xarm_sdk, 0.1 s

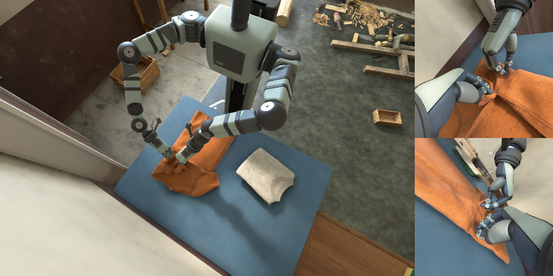R 560 -71 846, 8 30 -95, 20 93 31, 0, tips 13 35 104, 18 46 105, 3 45 105, -10 41 102. L 546 0 865, -2 -16 -99, -96 29 -3, 0, tips 13 -52 96, 18 -38 102, 5 -45 104, -11 -41 102. Base. Camera 690 267 1748, -30 -23 -93, -51 86 -5
right.set_servo_cartesian([560.5, -71.1, 846.0, 162.1, 0.7, 167.7])
right.set_gripper_position(0)
right.move_thumb(13.2, 34.8, 103.7)
right.move_index(17.5, 46.1, 104.7)
right.move_middle(3.4, 45.2, 105.4)
right.move_ring(-10.3, 40.9, 102.4)
left.set_servo_cartesian([546.5, 0.4, 865.3, -178.4, -9.0, -107.1])
left.set_gripper_position(0)
left.move_thumb(12.6, -51.7, 95.7)
left.move_index(17.9, -38.0, 101.5)
left.move_middle(4.9, -44.5, 104.3)
left.move_ring(-10.5, -41.0, 102.0)
base.move(0.0, 0.0, 0.0)

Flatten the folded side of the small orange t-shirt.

right.set_servo_cartesian([560.7, -71.1, 845.2, 162.1, 0.7, 167.7])
right.set_gripper_position(3)
right.move_thumb(12.3, 32.7, 103.5)
right.move_index(17.6, 46.2, 104.7)
right.move_middle(3.4, 45.3, 105.5)
right.move_ring(-10.3, 40.7, 102.4)
left.set_servo_cartesian([545.7, 7.1, 870.6, -177.4, -9.3, -109.3])
left.set_gripper_position(3)
left.move_thumb(17.1, -65.5, 85.5)
left.move_index(16.0, -26.6, 95.1)
left.move_middle(4.5, -35.1, 99.5)
base.move(0.1, 0.0, 0.0)
